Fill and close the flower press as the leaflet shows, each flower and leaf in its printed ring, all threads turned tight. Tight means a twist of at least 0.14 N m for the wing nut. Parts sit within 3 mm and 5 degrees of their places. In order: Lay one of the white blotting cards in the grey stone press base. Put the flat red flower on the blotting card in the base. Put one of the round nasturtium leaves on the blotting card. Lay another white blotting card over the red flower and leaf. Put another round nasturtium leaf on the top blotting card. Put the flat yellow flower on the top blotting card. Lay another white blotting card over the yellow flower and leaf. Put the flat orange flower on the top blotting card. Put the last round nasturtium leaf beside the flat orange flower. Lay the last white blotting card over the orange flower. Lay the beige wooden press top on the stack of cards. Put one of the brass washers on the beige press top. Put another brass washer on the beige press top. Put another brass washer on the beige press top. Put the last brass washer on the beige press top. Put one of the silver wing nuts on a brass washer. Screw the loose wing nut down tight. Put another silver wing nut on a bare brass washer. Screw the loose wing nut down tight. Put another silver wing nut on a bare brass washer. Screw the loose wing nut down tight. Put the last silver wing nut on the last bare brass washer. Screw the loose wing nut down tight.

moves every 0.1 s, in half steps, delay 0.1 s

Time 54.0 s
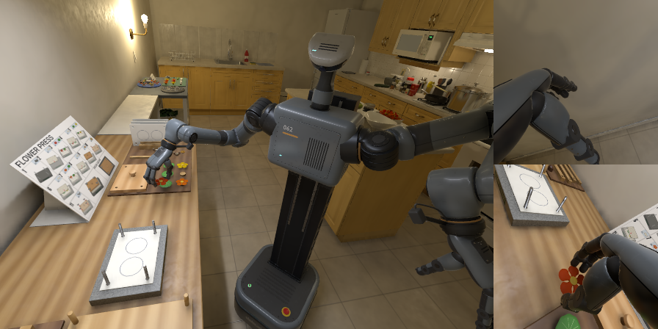C532 R420646440499600500435499424048t517516623i527580625m506580624r487541560e495628519 L610607312500600500458500591096t517513622i529394623m506393625r482393621e667539390

R484492370
R491490369497498499500
R497490369e436506403
R503490368e447504399
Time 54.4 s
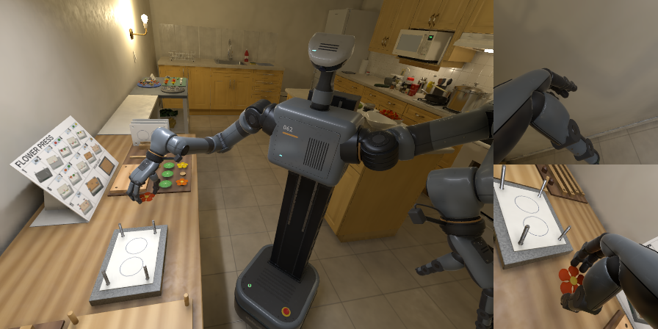C532 R416644412499600499435499424048t517516623i527580625m506580624r487541560e477629502 L610607312500600500458500591096t517513622i529394623m506393625r482393621e667539390

R510492368
R517492369
R524492371
R529494373500498500500
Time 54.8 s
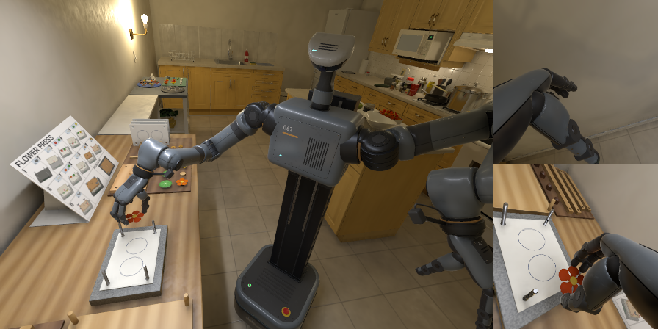C532 R418641385499600499435499424048t517516623i527580625m506580624r487541560e466629480 L610607312500600500458500591096t517513622i529394623m506393625r482393621e667539390

R528510382
R527528400
R519548436
R510554472
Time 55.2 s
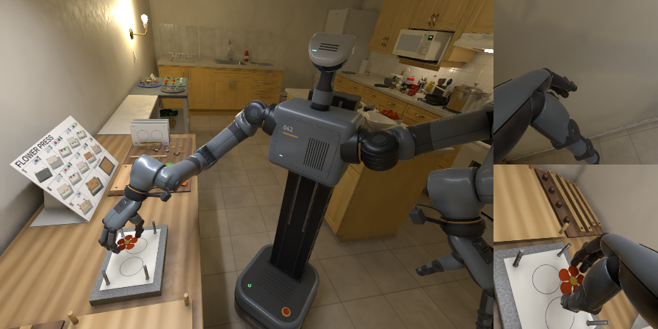C532 R423643360499600500435500424048t517516623i527580625m506580624r487541560e464627460 L610607312500600500458500591096t517513622i529394623m506393625r482393621e667539390

R504538494t501505500i500497500r500501499
hold
hold
hold
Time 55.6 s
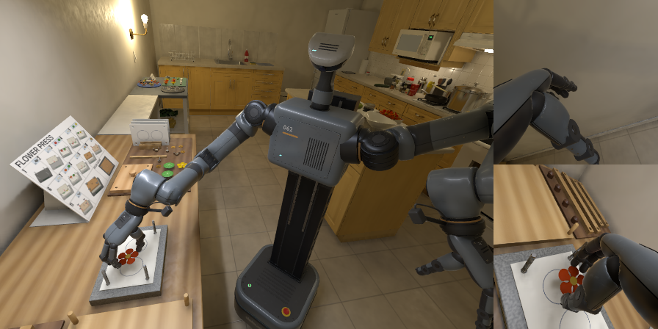C532 R424650357499600500435499424048t517515624i527580625m506580624r487542560e466628458 L610607312500600500458500591096t517513622i529394623m506393625r482393621e667539390

hold
hold
R504514498
R507528495498502501500
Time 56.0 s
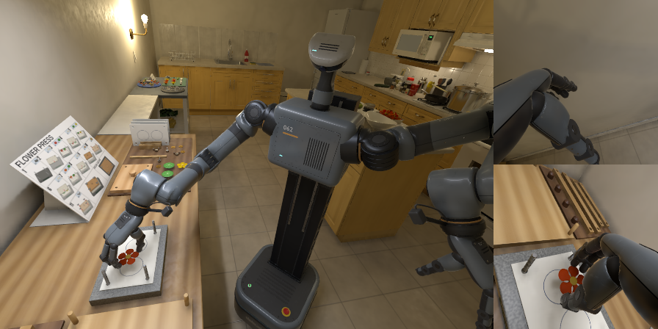C532 R424650357499600499435499424048t517515624i527580625m506580624r487542559e466629458 L610607312500600500458500591096t517513622i529394623m506393625r482393621e667539390

R508532494
R506528498
R502526499
R500520500
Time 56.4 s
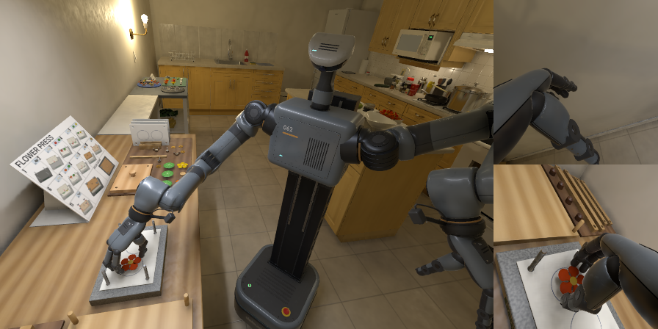C532 R425656356499600499435498424048t517515624i527580625m506580624r487542559e468631458 L610607312500600500458500591096t517513622i529394623m506393625r482393621e667539390

R500510500
hold
hold
Rt500503500i500499500m500499500
Rt501500500i500499500m500499500
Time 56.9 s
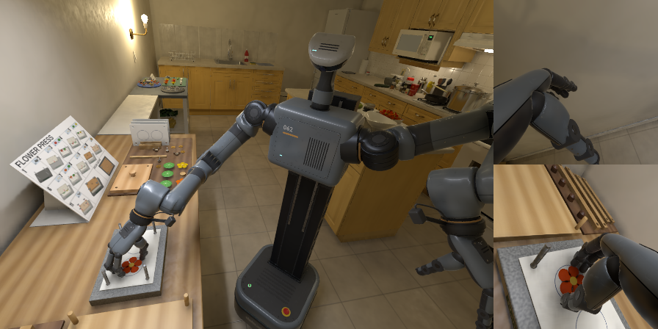C532 R425659356499600499435498424048t517515624i527580625m506580624r487542559e469631459 L610607312500600500458500591096t517513622i529394623m506393625r482393621e667539390

Rt500499500i500501500m500501500
Rt500498500i500502500m500502500
Rt500497500i500503500m500503500
Rt500496500i500503500m500503500
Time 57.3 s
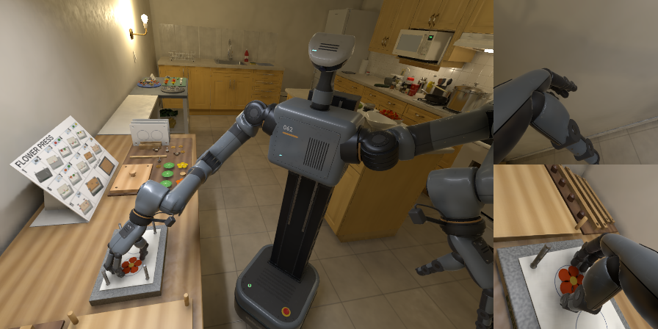C532 R425659355499600499435498424050t517515624i527581625m506581624r487542559e469631459 L610607312500600500458500591096t517513622i529394623m506393625r482393621e667539390

Rt500495500
Rm500500499
Rt500496500m500499500
hold
Rt500497500
hold
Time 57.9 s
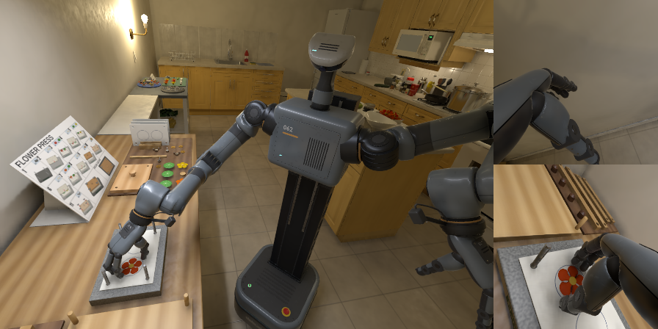C532 R425659355499600499435499424056t517510623i527584625m506583624r487542559e469631459 L610607312500600500458500591096t517513622i529394623m506393625r482393621e667539390

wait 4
R501472502t500495500i500502500m500502500r500499503
R498442505r500499505
R496420521500502500500t500498500m500502500r500499505
R496422547t500501500r500499504
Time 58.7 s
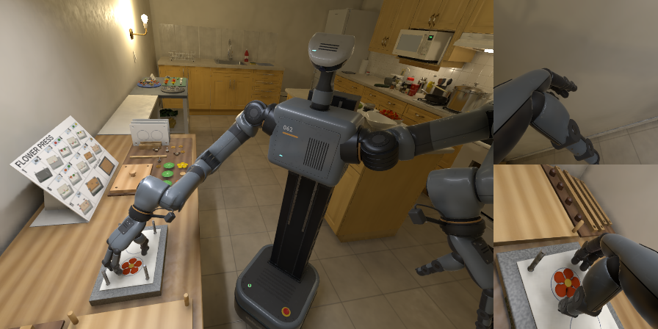C532 R425653356499600498435498424062t517507624i527585625m506584624r487541562e467630458 L610607312500600500458500591096t517513622i529394623m506393625r482393621e667539390

R492442579499506498500
R489470607499508498500
R486490621502508499500t500501500r500500501
R487498625502508499500
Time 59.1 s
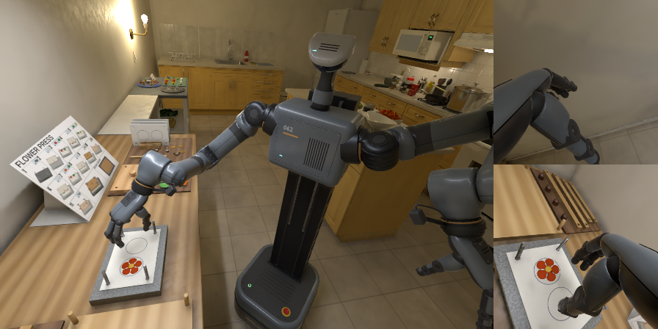C532 R424641371499600498432498427062t517507624i527586625m506585624r487540566e466630469 L610607312500600500458500591096t517513622i529394623m506393625r482393621e667539390

R488502627502510499500
R488504627502510499500
R486502627502510499500
R486502627502510499500
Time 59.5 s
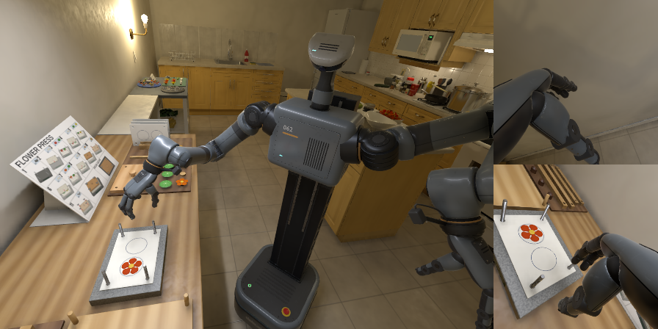C532 R421641398499600498427498431061t517508624i527586625m506585624r487540567e473632490 L610607312500600500458500591096t517513622i529394623m506393625r482393621e667539390

R488504627502510499500
R488504627502508499500
R488502627502508499500
R488502627502510499500
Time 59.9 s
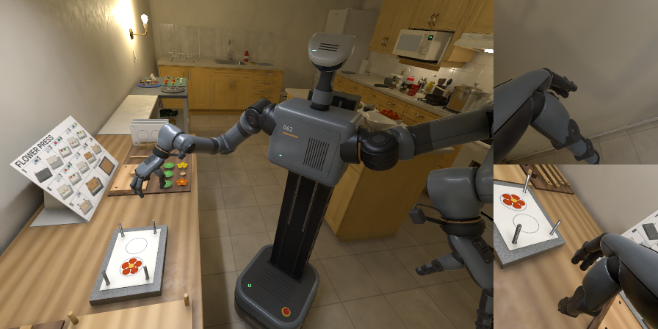C532 R419641424499600498423498436061t517508624i527586625m506585624r487540567e485631508 L610607312500600500458500591096t517513622i529394623m506393625r482393621e667539390

R488504627500510500500
R488506622500508500500
R490522610502508499500
R492542590502508499500
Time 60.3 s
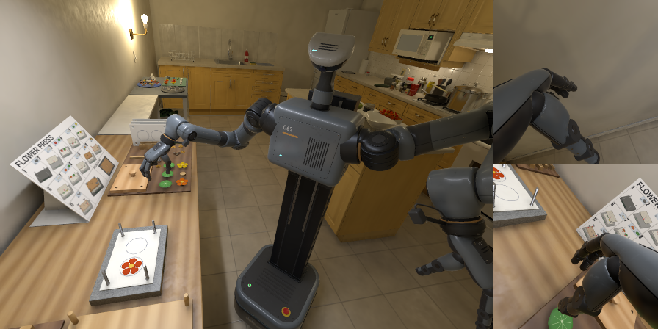C532 R416642451499600498419498441061t517508624i527586625m506585624r487540567e500630519 L610607312500600500458500591096t517513622i529394623m506393625r482393621e667539390

R495554554
R499552522
R500532504
R500512500
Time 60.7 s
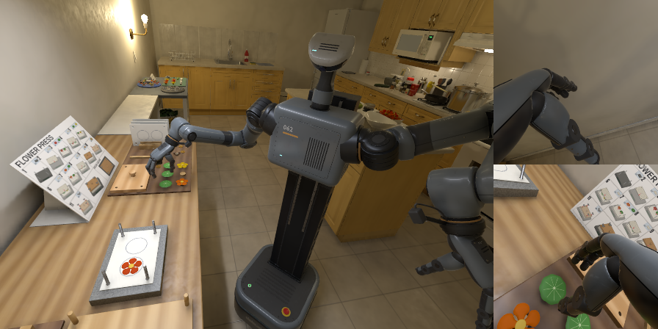C532 R415652464499600498417499444061t517508624i527586625m506585624r487540567e509630522 L610607312500600500458500591096t517513622i529394623m506393625r482393621e667539390

hold
hold
R506514498
R510530494
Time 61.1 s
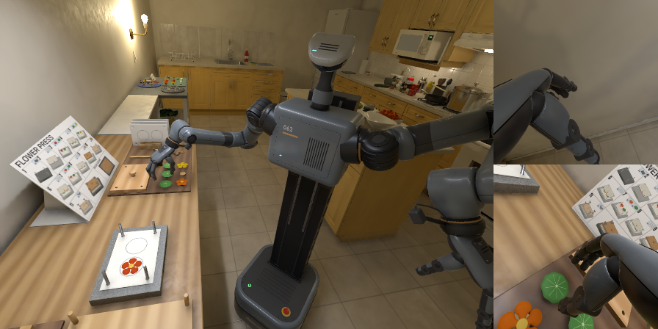C532 R415653464499600499417499444061t517508624i527586625m506585624r487540567e510630522 L610607312500600500458500591096t517513622i529394623m506393625r482393621e667539390

R510538494
R507534495
R504532498
R502526499
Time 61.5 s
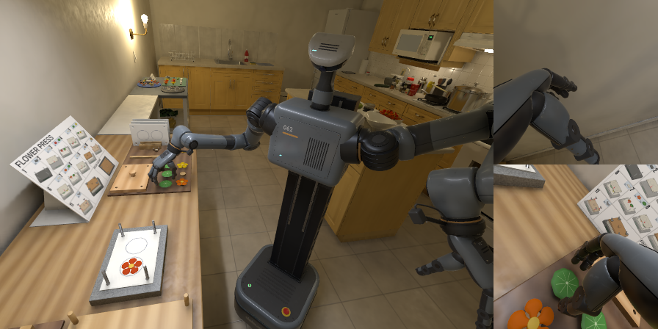C532 R417660463499600499417499444061t517508624i527586625m506585624r487540567e513631520 L610607312500600500458500591096t517513622i529394623m506393625r482393621e667539390

R502516499
R500504500
hold
hold
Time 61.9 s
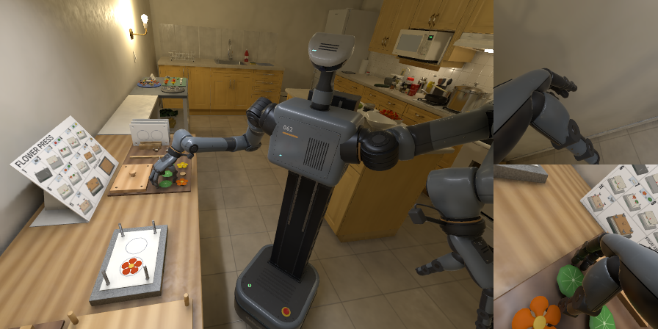C532 R417664463499600499417499444061t517508624i527586625m506585624r487540567e514632520 L610607312500600500458500591096t517513622i529394623m506393625r482393621e667539390

Rt500505500i500497500m500495500
hold
Rt500505500i500496500m500495500
Rt500503500i500496500
Rt500501500i500500499m500499500r500500499
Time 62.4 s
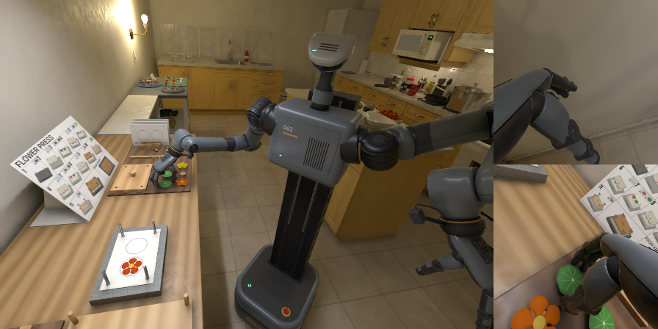C532 R417664463499600499417499444053t517512624i527583625m506580624r487540567e514632520 L610607312500600500458500591096t517513622i529394623m506393625r482393621e667539390

Ri500501500
Rt500502500m500499500r500500498
hold
Ri500499500
hold
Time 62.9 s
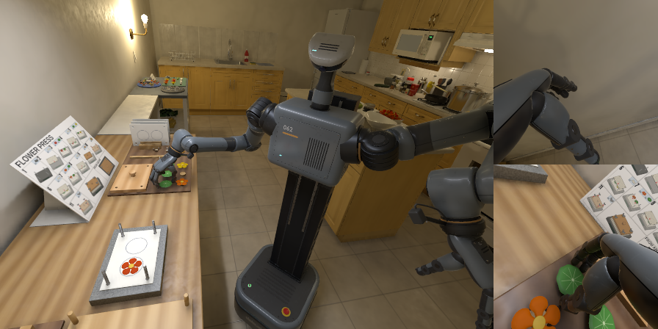C532 R417664463499600499417499444052t517513624i527582625m506580625r487540565e514632520 L610607312500600500458500591096t517513622i529394623m506393625r482393621e667539390

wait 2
R500474496
R497448484
R494446448
R493458412
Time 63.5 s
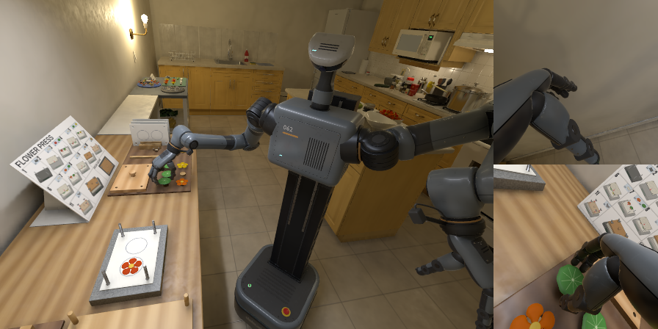C532 R417657460499600499417499444052t517513624i527582625m506580625r487540565e512632520 L610607312500600500458500591096t517513622i529394623m506393625r482393621e667539390

R490470389
R490476378
R494478377
R496478378
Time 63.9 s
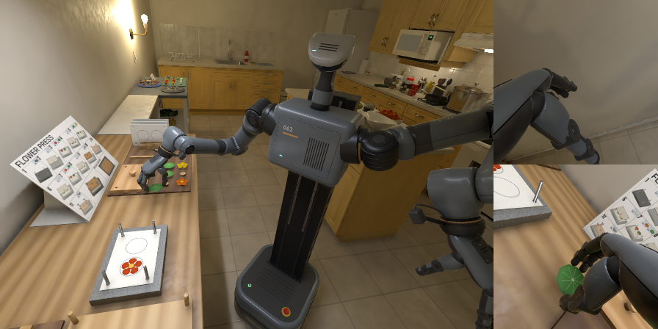C532 R415650436499600499417499444052t517513624i527582625m506580625r487540565e497635511 L610607312500600500458500591096t517513622i529394623m506393625r482393621e667539390

R501478378
R505478378
R508476380500498500500
R512476378
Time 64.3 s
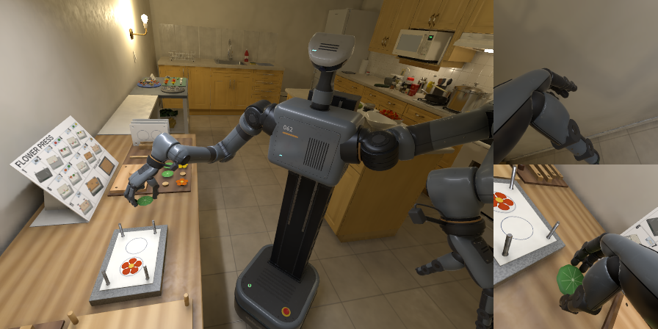C532 R415646410500600499417499444052t517513624i527582625m506580625r487540565e482636495 L610607312500600500458500591096t517513622i529394623m506393625r482393621e667539390

R516476378
R519482381
R520500392
R518520410
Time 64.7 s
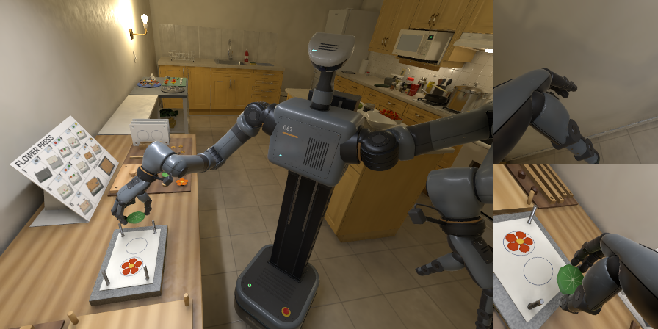C532 R419642385500600500417500444052t517513624i527582625m506580625r487540565e472634475 L610607312500600500458500591096t517513622i529394623m506393625r482393621e667539390

R514540444
R506546478
R501532497
hold
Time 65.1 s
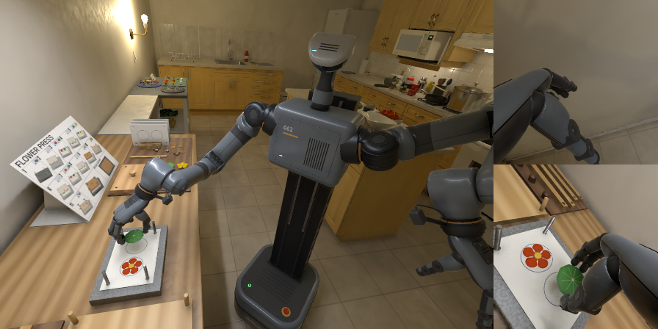C532 R421649374500600500417500444052t517513624i527582625m506580625r487540565e472635466 L610607312500600500458500591096t517513622i529394623m506393625r482393621e667539390

hold
R500500500
hold
hold
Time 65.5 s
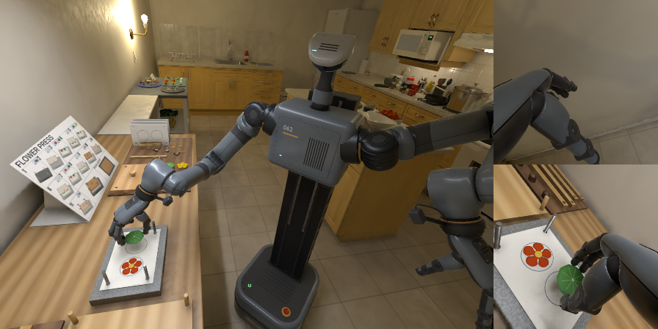C532 R421650374500600499417499444052t517513624i527582625m506580625r487540565e473635467 L610607312500600500458500591096t517513622i529394623m506393625r482393621e667539390

R501514502500498500500
R502528504
R502534504500498500500
R500528500498498501500
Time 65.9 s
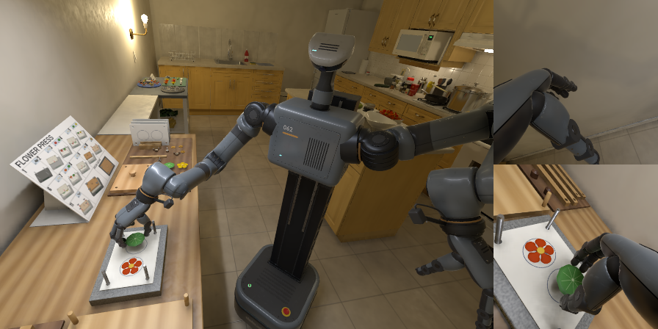C532 R421654375500600499418499443052t517513624i527582625m506580625r487540565e474636468 L610607312500600500458500591096t517513622i529394623m506393625r482393621e667539390

R500524500
R501520502
R500512500
hold
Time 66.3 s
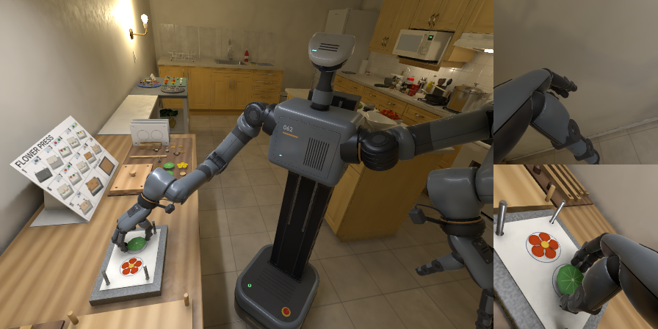C532 R421659375499600499418499442052t517513624i527582625m506580625r487540565e475637469 L610607312500600500458500591096t517513622i529394623m506393625r482393621e667539390

R500500500
hold
Rt500501500
hold
Rt500499500i500501500m500501500
Rt500498500i500502500m500502500
Rm500502500
Rt500498500
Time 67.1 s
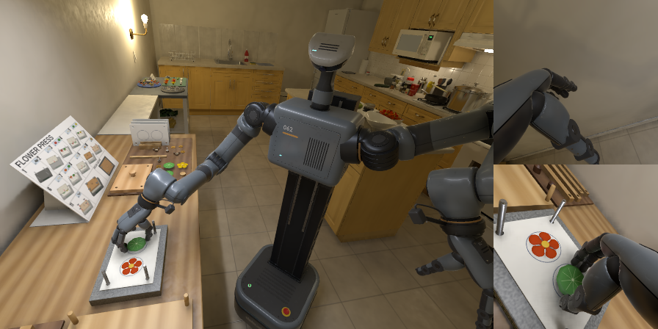C532 R421659375499600499418499442053t517512624i527583625m506581625r487540565e475637469 L610607312500600500458500591096t517513622i529394623m506393625r482393621e667539390

hold
Rt500498500
hold
R500498500
hold
Rm500501500
Rr500500501
Rm500501500r500500502
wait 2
R500470500t500498500i500502500m500503500
